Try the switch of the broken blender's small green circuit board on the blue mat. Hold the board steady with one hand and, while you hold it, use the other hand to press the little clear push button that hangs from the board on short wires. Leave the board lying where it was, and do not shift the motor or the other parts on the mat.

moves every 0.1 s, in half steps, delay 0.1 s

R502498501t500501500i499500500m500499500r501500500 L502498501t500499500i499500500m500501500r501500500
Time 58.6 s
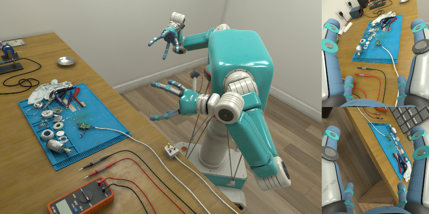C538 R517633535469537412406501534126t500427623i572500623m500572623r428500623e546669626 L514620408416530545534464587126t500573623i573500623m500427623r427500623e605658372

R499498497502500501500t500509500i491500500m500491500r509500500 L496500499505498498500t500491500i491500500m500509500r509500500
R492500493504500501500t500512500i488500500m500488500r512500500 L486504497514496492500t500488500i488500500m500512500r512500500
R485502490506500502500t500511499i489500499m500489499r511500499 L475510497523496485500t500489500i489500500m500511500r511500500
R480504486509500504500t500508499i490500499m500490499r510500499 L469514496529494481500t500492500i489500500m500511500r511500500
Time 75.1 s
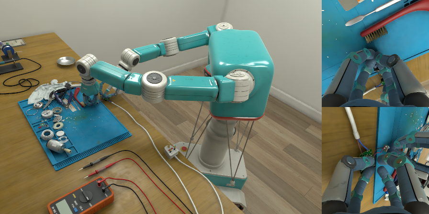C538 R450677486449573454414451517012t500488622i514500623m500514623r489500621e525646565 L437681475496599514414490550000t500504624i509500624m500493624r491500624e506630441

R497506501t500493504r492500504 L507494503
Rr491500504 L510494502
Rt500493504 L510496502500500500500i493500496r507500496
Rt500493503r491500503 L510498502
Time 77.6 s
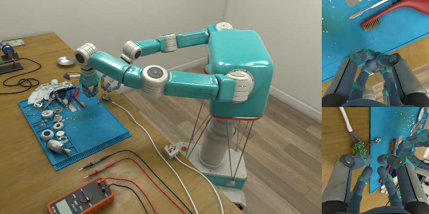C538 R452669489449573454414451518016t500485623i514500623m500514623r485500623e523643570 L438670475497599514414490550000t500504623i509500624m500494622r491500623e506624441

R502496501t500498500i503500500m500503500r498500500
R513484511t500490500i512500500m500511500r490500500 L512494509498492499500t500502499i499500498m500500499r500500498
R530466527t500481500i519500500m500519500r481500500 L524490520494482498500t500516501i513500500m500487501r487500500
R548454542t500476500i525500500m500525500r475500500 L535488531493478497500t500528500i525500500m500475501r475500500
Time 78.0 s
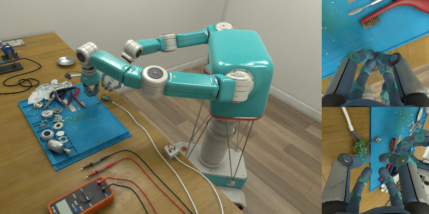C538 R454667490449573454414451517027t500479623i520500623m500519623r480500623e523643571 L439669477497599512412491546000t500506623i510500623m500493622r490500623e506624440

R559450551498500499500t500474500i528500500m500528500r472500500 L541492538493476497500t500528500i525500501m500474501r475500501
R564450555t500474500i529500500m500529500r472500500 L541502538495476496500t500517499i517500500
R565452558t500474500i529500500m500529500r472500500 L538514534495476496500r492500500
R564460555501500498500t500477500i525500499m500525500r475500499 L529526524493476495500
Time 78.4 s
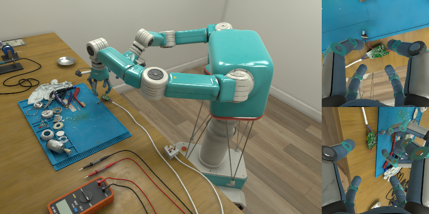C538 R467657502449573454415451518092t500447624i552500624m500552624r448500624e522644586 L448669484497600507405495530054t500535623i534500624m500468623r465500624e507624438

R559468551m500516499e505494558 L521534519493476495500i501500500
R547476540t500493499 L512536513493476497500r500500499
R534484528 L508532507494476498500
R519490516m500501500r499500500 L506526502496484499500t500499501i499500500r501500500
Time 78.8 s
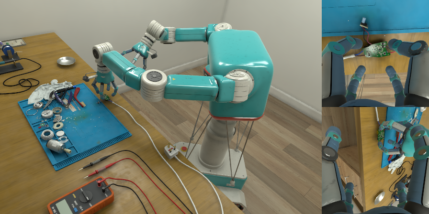C538 R479651512449573454414452518126t500428623i572500623m500572623r428500623e523643599 L451677488499600501401499512057t500536623i536500623m500466623r464500623e506628440

R509496506 L504522501498494499500r501500500
L502514501t500499500
L501508498
L503506499500500500500
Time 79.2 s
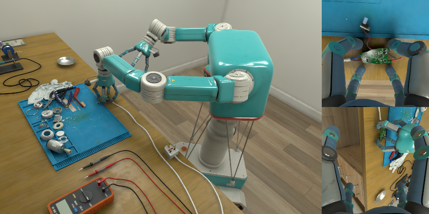C538 R480650514449573454414452518126t500427623i573500623m500573623r427500623e524644601 L452682488500600500400500506056t500535623i535500623m500466623r465500623e506630440

L502504501
L502502501
hold
hold
L500498500t500495500i495500500m500505500r505500500
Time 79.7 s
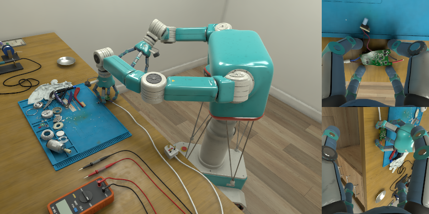C538 R480650514450573454414452518126t500427623i573500623m500573623r427500623e524644601 L452683488500600500400500506056t500535623i535500623m500466623r465500623e506631441

L502494501
L502494501t500495500i495500500m500505500r505500500
R502496501 Lt500495500i495500500m500505500r505500500
Lt500495500i495500500m500505500r501500500
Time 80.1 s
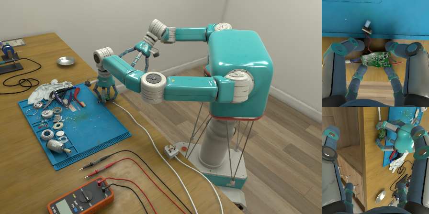C538 R480650514450573454414452518126t500427623i573500623m500573623r427500623e524644601 L452682488500600500400500506046t500530623i531500623m500470623r469500623e506631441

Lt500501500i499500500m500505500
Li501500500m500505500
Lm500505500
Lm500506500
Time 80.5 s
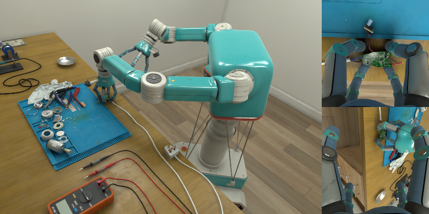C538 R480650514450573454414452518126t500427623i573500623m500573623r427500623e524643601 L452682488500600500400500506042t500530623i530500624m500475623r469500623e506631441

Lt500496499i495500499m500503499r504500499
Lt500494498i492500497m500505497r507500498
Li492500498
Lt500495499
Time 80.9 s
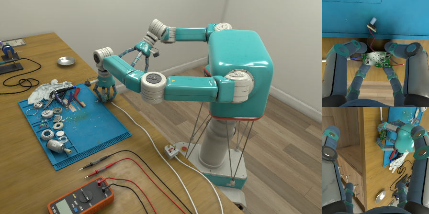C538 R480650514450573454414452518126t500427623i573500623m500573623r427500623e524643601 L452682488500600500400500506037t500528623i526500622m500478622r473500622e506631440

L502490501r503500500
L503480499t500497500m500504499r502500500
L503472499
L505468498
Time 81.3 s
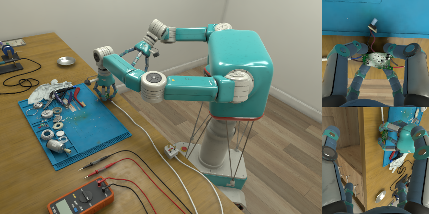C538 R480650514450573454414452518126t500427623i573500623m500573623r427500623e524644601 L452680488500600500400500506035t500526623i525500622m500478622r474500622e506630440

L507468494
L507474492t500499499i498500499m500503499
L506484496
hold
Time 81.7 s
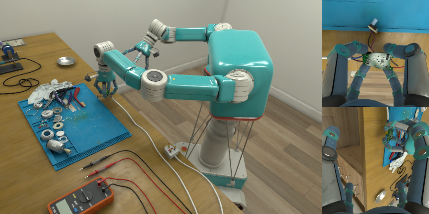C538 R480650514450573454414452518126t500427623i573500623m500573623r427500623e524644601 L453674487500600500400500506035t500526622i525500622m500479622r474500622e506627439

Lr501500500
Li497500499
L501496496500498500500t500498500m501504499r502500499
L496492477500492500500m501504499
L489486453500484500500m501504499
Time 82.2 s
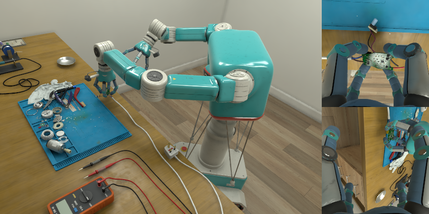C538 R480650514450573454414452518126t500427623i573500623m500573623r427500623e524644601 L453674486500600500400500505035t500526622i525500622m500479622r474500622e506627438

L485482434500480500500m501504499
L483480422500480500500m501504499r501500500
L480480419500480500500m501503499r500500501
L480482419500480500500t500499500m501503499
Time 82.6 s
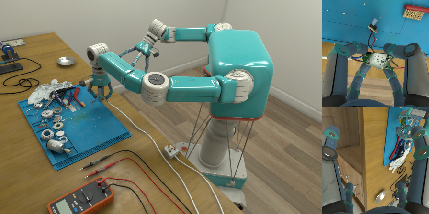C538 R480650514450573454414452518126t500427623i573500623m500573623r427500623e524644601 L449671471500600500400500490034t500526622i525500622m500479623r475500622e508625431

L480486419500480500500m501503499r501500500
L480490419500480500500m501503499r501500499
L481494422500480500500m501503499r502500499
L482502426500480500500m501503499r501500499
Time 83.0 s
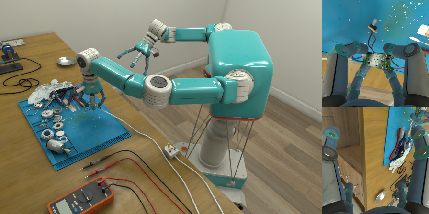C538 R480650514450573454414452518126t500427623i573500623m500573623r427500623e524644601 L444669453500600500403500475034t500526623i524500622m500479623r475500622e509623424

L485512434500480500500m501503499
L488520444499480502500m501503499
L491528458497480501500m501503499
L495532470498480499500m501502499
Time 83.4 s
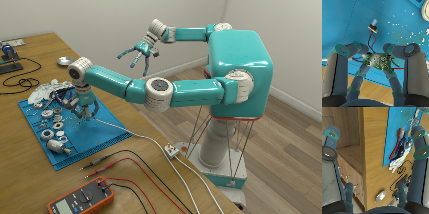C538 R480650514450573454414452518126t500427623i573500623m500573623r427500623e524644601 L441672440500600500408500460034t500526623i524500622m500479623r475500622e510624421

L496528483500480500500m501502499
L497524490500480500500m501502499
L501518496500488500500m501502499
L503514499
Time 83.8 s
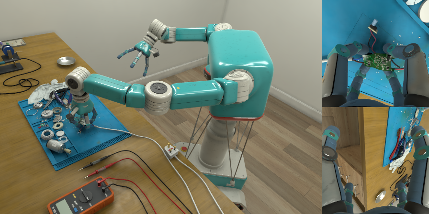C538 R480650514450573454414452518126t500427623i573500623m500573623r427500623e524644601 L440679436501600500415501447033t500526623i523500622m500479622r475500622e510628421

L501508498
L500506500t500498499i498500500m500504499r502500500
hold
hold
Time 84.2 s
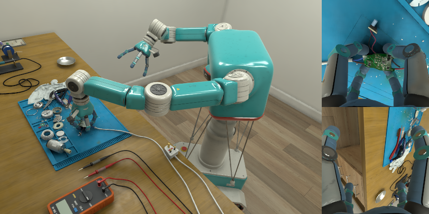C538 R480650514450573454414452518126t500427623i573500623m500573623r427500623e524643601 L440682436500600500415500447033t500525622i523500622m500480622r476500622e510629421

hold
Lt500499500i499500500m500501500
Lt500500501i501500500m500499500r499500500
Lt500502500i502500500m500498500r498500500
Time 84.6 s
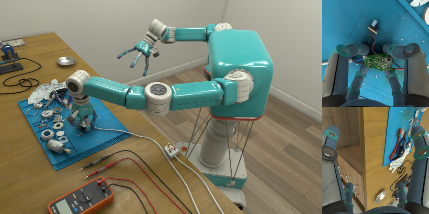C538 R480650514450573454414452518126t500427623i573500623m500573623r427500623e524644601 L440682436500600500415500447033t500525622i522500622m500480622r477500622e510629421

Lt500503500i503500500m500497500r496500500
Lt500504499i504500500m500496500r495500500
Lt500508500i509500500m500488500r491500500
Lt500510501i512500501m500485501r489500501
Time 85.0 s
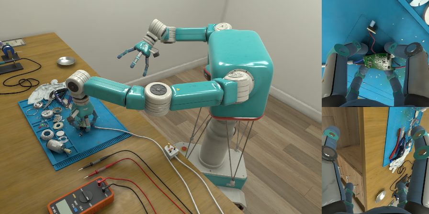C538 R480650514450573454414452518126t500427623i573500623m500573623r427500623e524644601 L440682436500600500415500447040t500529622i526500622m500476622r472500622e510629421

Lt500508501i511500501r491500501
Lr494500501
hold
Lm500498500
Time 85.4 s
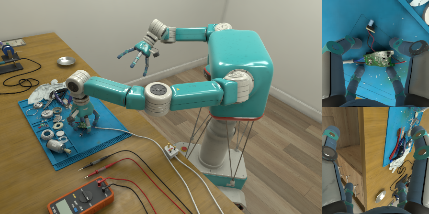C538 R480650514450573454414452518126t500427623i573500623m500573623r427500623e524644601 L440682436500600500415500447062t500538623i537500623m500463623r462500623e510629421

Li501500500
hold
L503496499
L503488499
L502474501
L504456501
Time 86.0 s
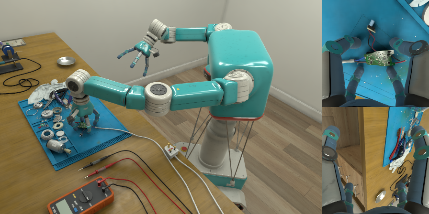C538 R480650514450573454414452518126t500427623i573500623m500573623r427500623e524644601 L440680436501600500415500447064t500538623i538500623m500462623r462500623e510629420

L506442500
L513442501
L516452502
L514466501
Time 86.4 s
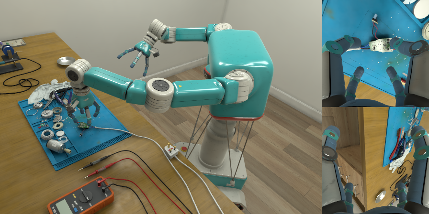C538 R480650514450573454414452518126t500427623i573500623m500573623r427500623e524643601 L441669436500600500415500447064t500538623i538500623m500462623r462500623e511624419

hold
hold
L503498499
hold
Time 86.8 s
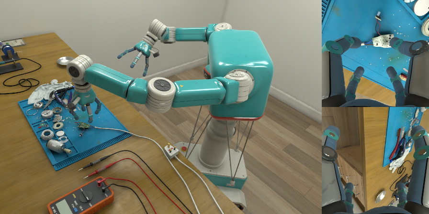C538 R480650514450573454414452518126t500427623i573500623m500573623r427500623e524644601 L443667436500600500415500447064t500538623i538500623m500462623r462500623e512622417

hold
L510478497503500508500t500508500i509500500m500492500r491500500e514504471
L522458494504500517500t500517500i517500500m500484500r483500500
L539446488506500522500t500523500i524500500m500477500r476500500
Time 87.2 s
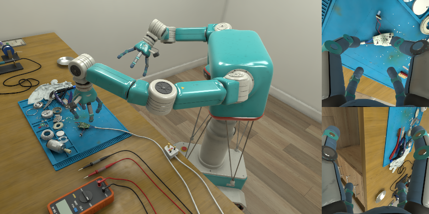C538 R480650514450573454414452518126t500427623i573500623m500573623r427500623e524643601 L444664436496600501415497447072t500543623i542500623m500458623r458500623e513622414

L550444487508500524500t500526500i527500500m500473500r474500500
L553450486506500524500t500517500i520500500m500480499r480500499
L548462487505500519500t500510499r489500499
L528478494504500512500
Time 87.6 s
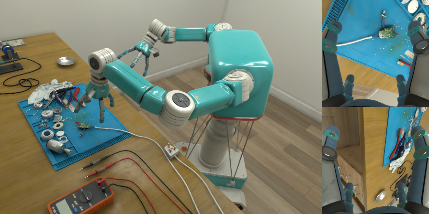C538 R480650514450573454414452518126t500427623i573500623m500573623r427500623e524643601 L454653433478597505417484446126t500570624i572500623m500429624r429500623e524620396

L509490499
L502498501
hold
hold
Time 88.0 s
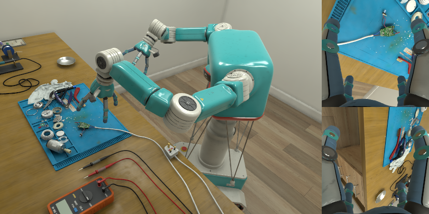C538 R480650514450573454414452518126t500427623i573500623m500573623r427500623e524644601 L456652433475597507418482446126t500573623i573500623m500428623r427500623e528619392

hold
hold
hold
hold
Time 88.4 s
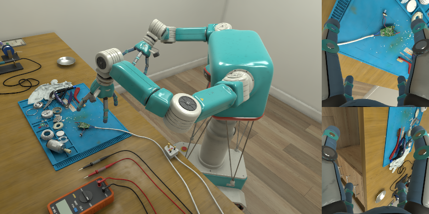C538 R480650514450573454414452518126t500427623i573500623m500573623r427500623e524643601 L456652433475597507418482446126t500573623i573500623m500428623r427500623e528619392

hold
hold
hold
hold
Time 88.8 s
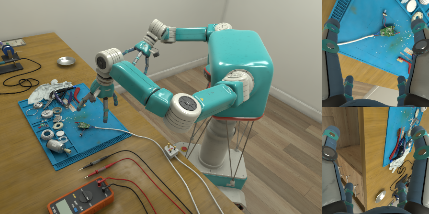C538 R480650514450573454414452518126t500427623i573500623m500573623r427500623e524643601 L456652433475597507418482446126t500573623i573500623m500428623r427500623e528619392

done
